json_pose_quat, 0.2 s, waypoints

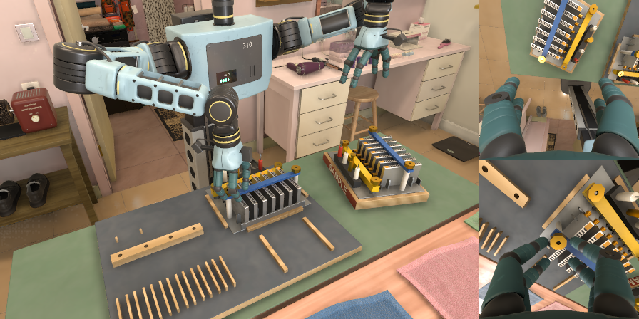R 443 -214 116, 7 5 -100, -60 80 0, 31, tips 19 -23 131, 19 24 131, -19 23 131, -19 -23 131. L 407 246 291, 0 0 -100, 0 -100 0, 112, tips 19 66 131, 19 -66 131, -19 -66 131, -19 66 131. Base. Camera 964 -510 607, -71 43 -56, 53 85 -3
{"right": {"position": [0.443, -0.214, 0.116], "rotation": [0.041, -0.318, 0.947, 0.012], "gripper": 0.031, "thumb": [0.019, -0.023, 0.131], "index": [0.019, 0.024, 0.131], "middle": [-0.019, 0.023, 0.131], "ring": [-0.019, -0.023, 0.131]}, "left": {"position": [0.407, 0.246, 0.291], "rotation": [0.001, -1.000, 0.000, 0.001], "gripper": 0.112, "thumb": [0.019, 0.066, 0.131], "index": [0.019, -0.066, 0.131], "middle": [-0.019, -0.066, 0.131], "ring": [-0.019, 0.066, 0.131]}, "base": [0.000, 0.000, 0.000]}

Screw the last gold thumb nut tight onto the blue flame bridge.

{"right": {"position": [0.435, -0.207, 0.116], "rotation": [0.034, -0.595, 0.803, 0.024], "thumb": [0.019, -0.024, 0.131], "ring": [-0.019, -0.022, 0.131]}, "left": {"position": [0.407, 0.246, 0.292], "rotation": [0.000, -1.000, 0.000, 0.000]}}
